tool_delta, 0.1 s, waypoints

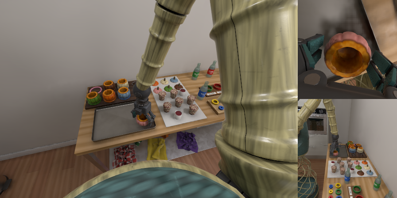R -34 583 406, -1 100 0, 86 0 -52, 102. Base. Head -16 45. Camera 620, 0 71 70, 100 0 0

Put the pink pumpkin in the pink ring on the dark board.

R500500499500500500479 B500500499 E501500
